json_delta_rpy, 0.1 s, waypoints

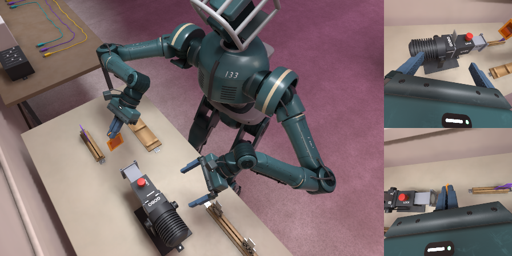R 515 -156 251, 73 -3 -68, -5 -100 0, 3. L 479 171 221, 66 -48 -58, -59 -81 0, 109. Base. Camera 751 418 1008, -46 -39 -79, -65 76 0

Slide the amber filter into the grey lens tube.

{"right": {"position": {"x": -0.1, "y": 12.1, "z": -1.3}, "rotation": {"roll": 0.0, "pitch": 0.0, "yaw": -7.0}, "grip": 0.00}, "left": {"position": {"x": 0.5, "y": -0.6, "z": 0.1}, "rotation": {"roll": 0.0, "pitch": -0.3, "yaw": -0.3}}, "base": {"forward": 0.3, "left": -0.4, "turn_left": 0.0}}
